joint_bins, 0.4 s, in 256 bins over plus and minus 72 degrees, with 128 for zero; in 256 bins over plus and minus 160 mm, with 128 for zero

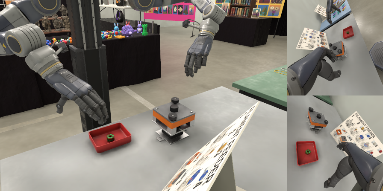R joints 77 60 -89 110 71 -65 -15, 439 -219 168, 0 0 -100, 73 68 0, 96, tips 16 -24 117, 21 117 118, 4 118 119, -12 118 115, -28 115 95. L joints 76 94 -105 104 123 -49 -57, 413 242 202, 0 -1 -100, -37 93 -1, 37, tips 15 -20 124, 24 -72 125, 6 -73 125, -10 -40 66, -21 -39 59. Torso joints 642. Base. Camera 955 -346 472, -75 49 -44, 55 84 0

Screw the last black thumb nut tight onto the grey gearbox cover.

done
